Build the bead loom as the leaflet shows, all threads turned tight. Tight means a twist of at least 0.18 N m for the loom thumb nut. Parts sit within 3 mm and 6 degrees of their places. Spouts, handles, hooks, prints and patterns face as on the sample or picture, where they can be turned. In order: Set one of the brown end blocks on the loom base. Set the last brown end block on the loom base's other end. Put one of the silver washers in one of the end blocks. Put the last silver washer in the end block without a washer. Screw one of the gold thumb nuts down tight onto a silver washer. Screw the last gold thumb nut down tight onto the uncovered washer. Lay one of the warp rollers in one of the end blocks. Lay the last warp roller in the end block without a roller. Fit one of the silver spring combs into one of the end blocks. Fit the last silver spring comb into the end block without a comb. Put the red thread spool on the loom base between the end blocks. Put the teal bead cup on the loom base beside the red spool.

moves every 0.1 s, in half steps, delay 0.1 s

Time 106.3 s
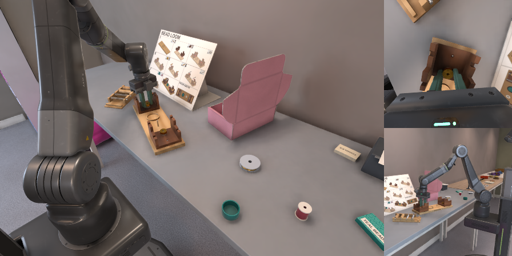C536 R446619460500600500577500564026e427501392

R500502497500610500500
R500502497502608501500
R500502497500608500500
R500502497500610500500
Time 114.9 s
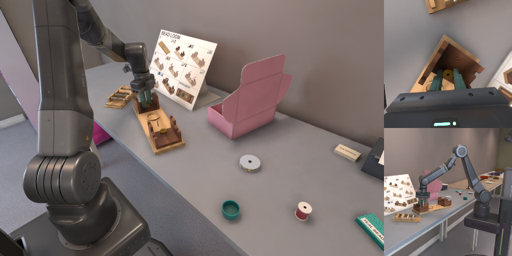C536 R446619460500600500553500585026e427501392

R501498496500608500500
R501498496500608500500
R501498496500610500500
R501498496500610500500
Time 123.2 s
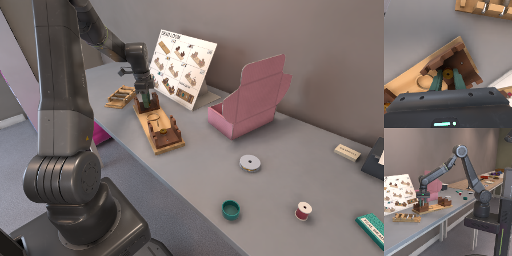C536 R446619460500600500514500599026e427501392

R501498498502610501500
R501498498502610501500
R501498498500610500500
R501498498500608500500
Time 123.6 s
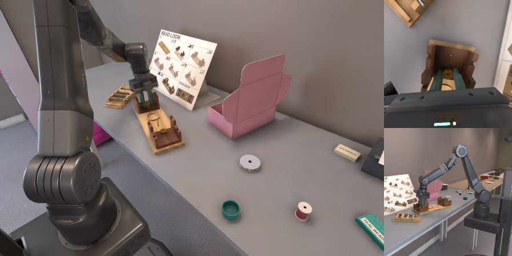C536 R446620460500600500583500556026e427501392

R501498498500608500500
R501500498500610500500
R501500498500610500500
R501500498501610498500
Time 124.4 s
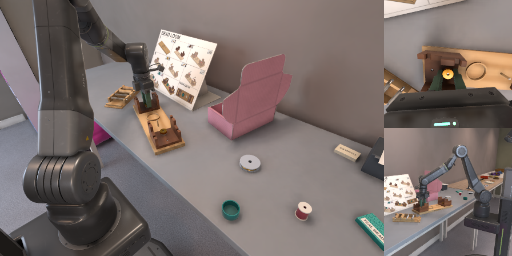C536 R446620460500600500548500412026e427501392

R501500498501608498500
R501500498502608501500
R501500498502610501500
R501500498501610498500
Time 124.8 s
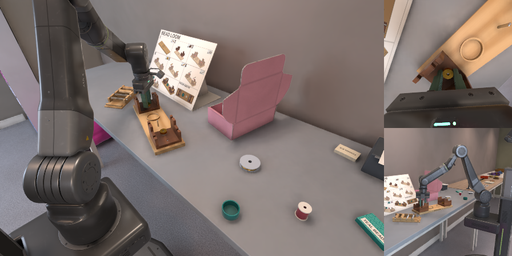C536 R446620460500600500458500409026e427501392

R501500498501610498500
R501500498503606500500
R501500498503594500500
R501500498500578500500
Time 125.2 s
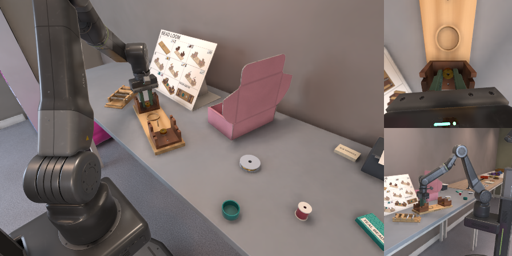C536 R446620460500600500409500458026e427501392

R501500498500544500500
R501500498501514498500
hold
hold
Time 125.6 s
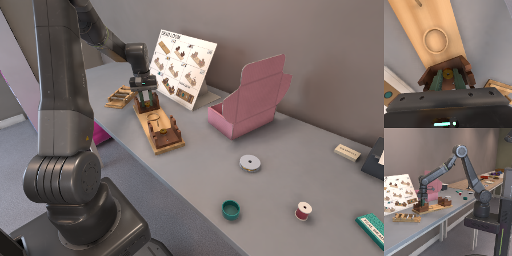C536 R446620460500600500401500485026e427501392

R501500498500500500510
R501500498500500500507
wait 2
R500498497
hold
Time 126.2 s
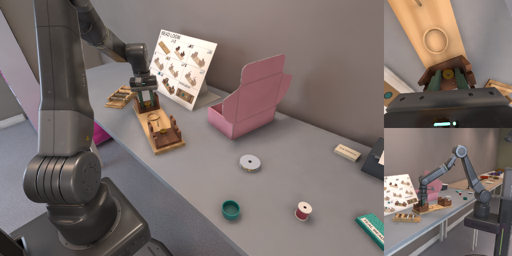C536 R446620461500600500401500485033e427501392

hold
hold
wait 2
R501498498501474498500
R501498498501446498500
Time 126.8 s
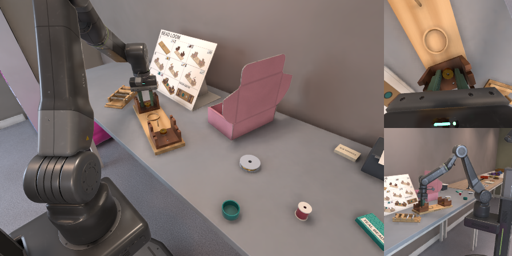C536 R446620460500600500401500485033e427501392

R500498497500420500500
R500498497500402500500
R501498498500394500500
R501498498500390500500
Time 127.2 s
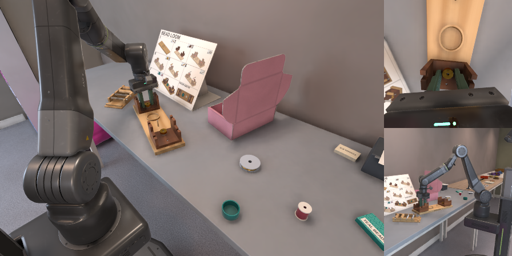C536 R446620460501600500425501434033e427501392

R501498498500390500500
R500498497500392500500
R500498497500392500500
R500498497500390500500
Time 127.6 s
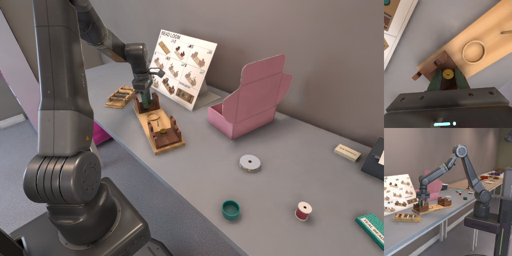C536 R446620461500600500508500400033e427501392

R501498498500390500500
R501498498500392500500
R500498497498392499500
R500498497498390499500
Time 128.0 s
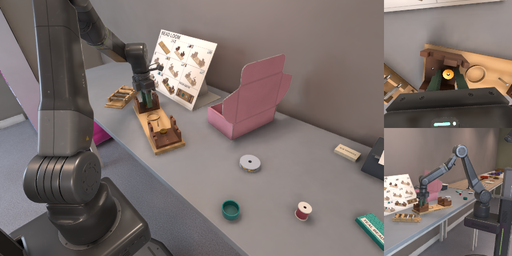C536 R446620461500600500579500439033e427501392

R500498497500390500500
R502498497500392500500
R502498497500392500500
R500498497500390500500
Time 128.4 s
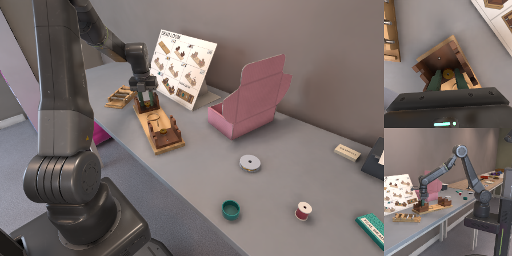C536 R446620460500600500600500507033e427501392

R500498497500390500500
R500498497500392500500
R501498498500392500500
R501498498500390500500
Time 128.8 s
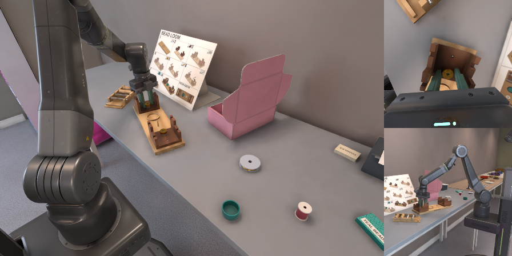C536 R446619460500600500554500584033e427501392

R501498498501390498500
R500498497501392498500
R500498497500392500500
R501498498500390500500
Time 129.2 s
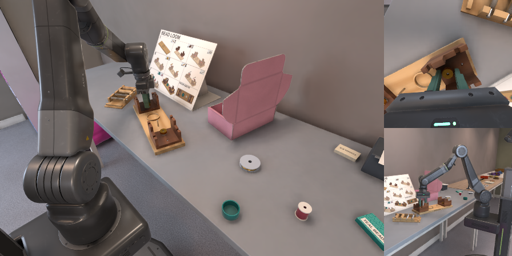C536 R446619461501600500474500597033e427501392

R501498498500390500500
R500498497500394500500
R500498497500406500500
R501498496500424500500
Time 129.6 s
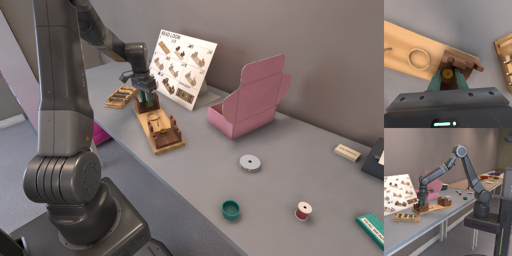C536 R446619461500600500417500555033e427501392

R501498496500456500500
R501498498500484500500
hold
hold
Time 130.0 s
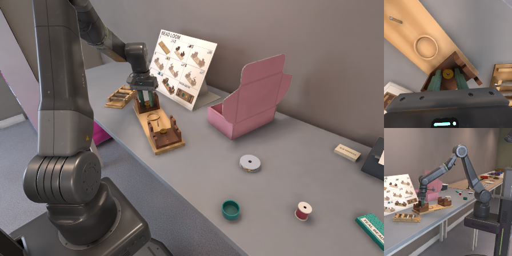C536 R446619461500600500402500521033e427501392

R500498497500502500481
hold
hold
hold
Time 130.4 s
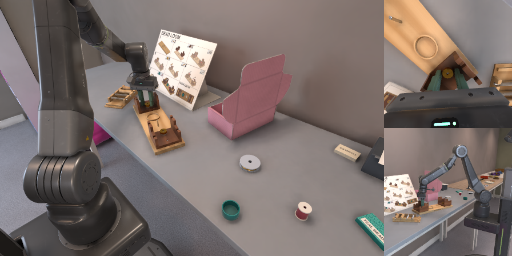C536 R446619461500600500402500522033e427501392

hold
hold
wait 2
R500498497502526501500
R500500497502556501500
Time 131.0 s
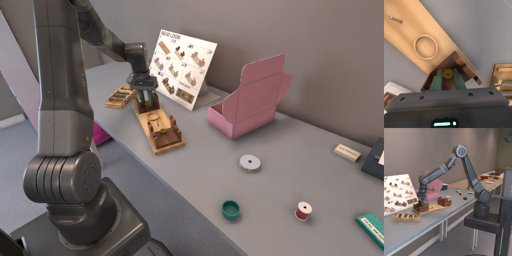C536 R446619461500600500404500529026e427501392

R500500497502584501500
R500498497502604501500
R500500497502610501500
R500500497502612501500
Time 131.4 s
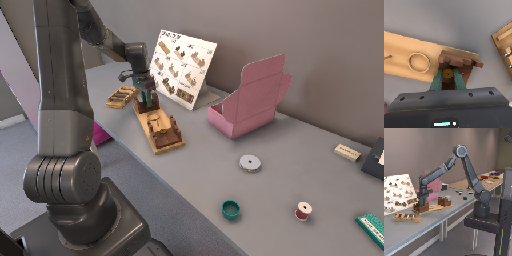C536 R446619461500600500448500585026e427501392

R500500497502614501500
R500500497502614501500
R498500499502612501500
R498500499503612500500
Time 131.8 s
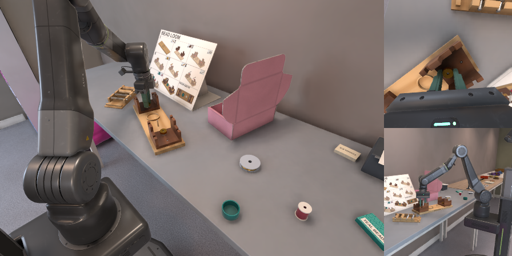C536 R446619460500600500531500595026e427501392

R500500500503614500500
R500500500502614501500
R500500500503612500500
R500500500503612500500
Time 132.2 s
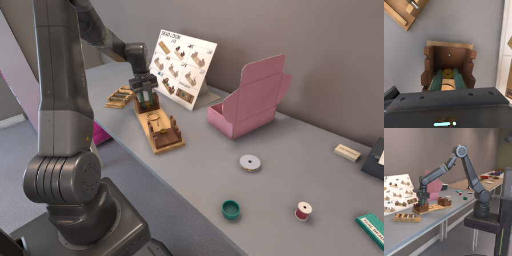C536 R446619460500600500592500539026e427501392

R500500500503614500500
R500500500501614498500
R500500500500612500500
R502500501500612500500
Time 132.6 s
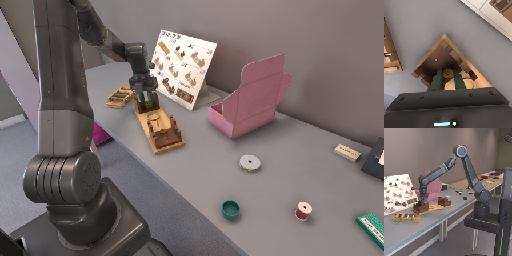C536 R446619460500600500594500465026e427501392

R502502501501614498500
R503504500501614498500
R503508500501612498500
R503510500500612500500
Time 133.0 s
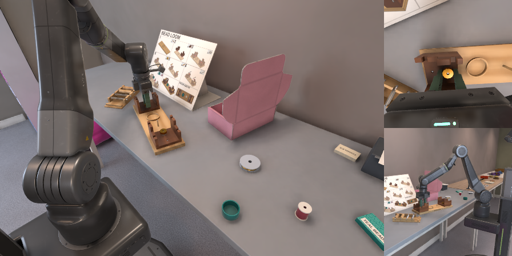C536 R446619460500600500534500406026e427501392

R503512500502612501500
R503514500502606501500
R501514498500586500500
R501516498500564500500
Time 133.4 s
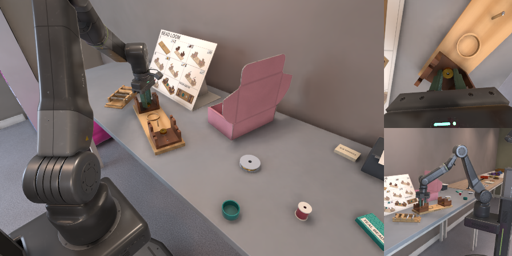C536 R446620461500600500456500410026e427501392

R502516497500552500500
R502516497500550500500
R502516497500550500500
R502514497500550500500
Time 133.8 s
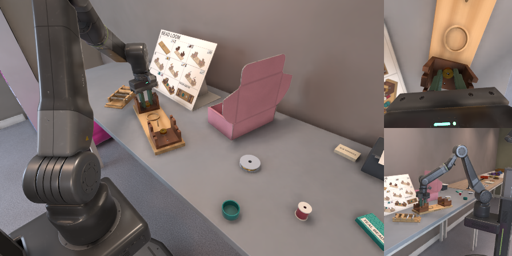C536 R446620461500600501425500434026e427501392

R501512498500550500500
R501512498498544499500
R501512498498528499500
R501510498500512500500
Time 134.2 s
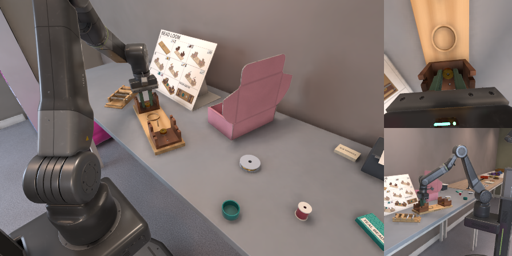C536 R446620461501600500407500463026e427501393

hold
hold
R501504498500502500510
R501498498500500500508
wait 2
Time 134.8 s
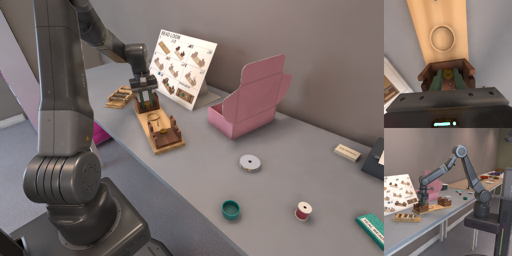C536 R446620461500600500407500464026e427501392

hold
hold
hold
hold
R501480496
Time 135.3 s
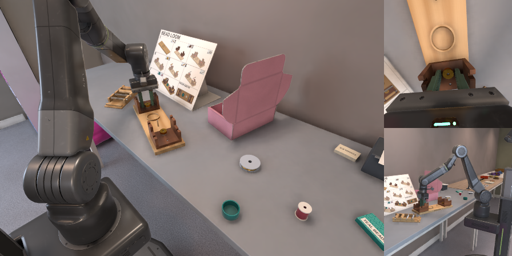C536 R446620461500600500407500464034e427501392

R501460496
R500440497
R497432500
R492436511500492500500
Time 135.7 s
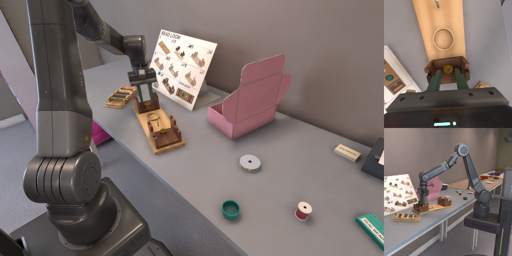C536 R446610461500600500407500464034e427499388

R481448526500484500500
R465468553500472500500
R448484576500458500500
R439500592500448500500
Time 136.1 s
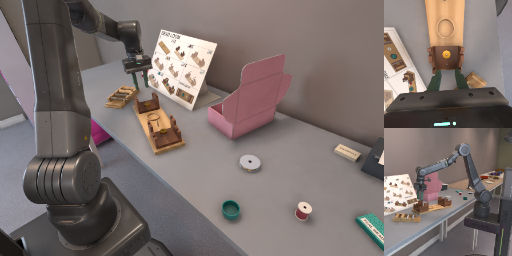C536 R440601469500600500414501449034e425498387

R436510597500442500500
R435514598500440500500
R435516598502440501500
R436520594502444501500
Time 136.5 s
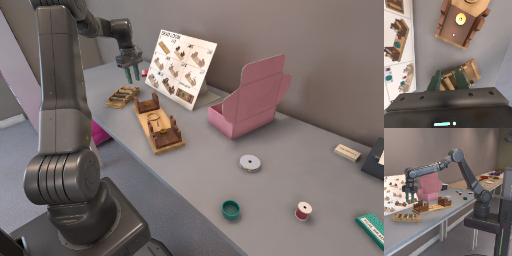C536 R424604494500600500449500414034e417513407

R439526589500452500500
R449532574500468500500
R462538557502482501500
R480536532
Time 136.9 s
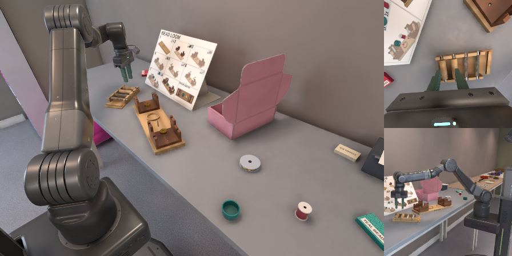C536 R414610510501600499472500404034e412527419

R491532513
R495516504
R498504499
hold
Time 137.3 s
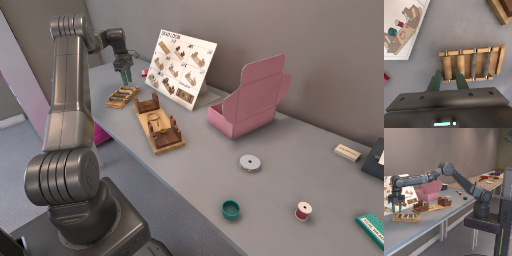C536 R411616514500600500474500404034e410534423

hold
R500508500500500500494
R500516500
R500520500
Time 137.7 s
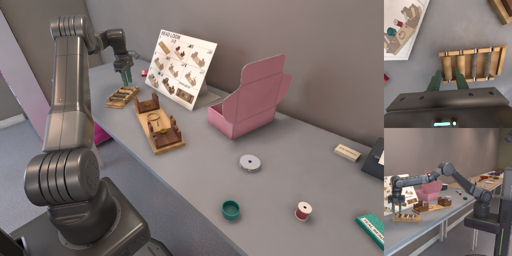C536 R412617514500600500474500404034e410534424

R498520499
R500520497
R500520497
R500520497
